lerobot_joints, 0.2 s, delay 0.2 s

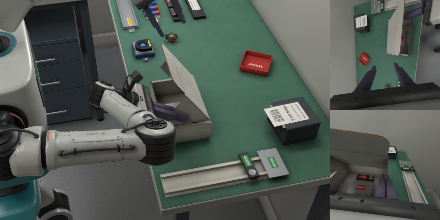R joints 85 12 -111 115 -158 101 118, 515 -35 101, 86 -11 -50, -13 -99 -1, 2. L joints 90 40 -64 98 -104 100 -33, 556 194 260, 39 -6 -92, -92 -9 -38, 66. Torso joints 385. Base. Camera 179 -897 1061, 22 67 -71, 95 -31 0
{"right_j1.pos": 85.1, "right_j2.pos": 11.8, "right_j3.pos": -110.6, "right_j4.pos": 115.2, "right_j5.pos": -157.9, "right_j6.pos": 100.5, "right_j7.pos": 118.0, "right_grip.pos": 2, "left_j1.pos": 90.1, "left_j2.pos": 40.4, "left_j3.pos": -63.9, "left_j4.pos": 97.8, "left_j5.pos": -103.8, "left_j6.pos": 99.9, "left_j7.pos": -32.7, "left_grip.pos": 51, "t1.pos": 384.7, "forward.pos": 0.0, "left.pos": 0.0, "turn_left.pos": 0.0}

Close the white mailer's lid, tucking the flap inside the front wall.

{"right_j1.pos": 84.9, "right_j2.pos": 11.9, "right_j3.pos": -110.7, "right_j4.pos": 115.3, "right_j5.pos": -158.2, "right_j6.pos": 100.3, "right_j7.pos": 118.3, "right_grip.pos": 0, "left_j1.pos": 93.6, "left_j2.pos": 29.9, "left_j3.pos": -67.1, "left_j4.pos": 92.1, "left_j5.pos": -103.6, "left_j6.pos": 102.5, "left_j7.pos": -37.5, "left_grip.pos": 51, "t1.pos": 386.2, "forward.pos": -0.2, "left.pos": 0.0, "turn_left.pos": 0.0}
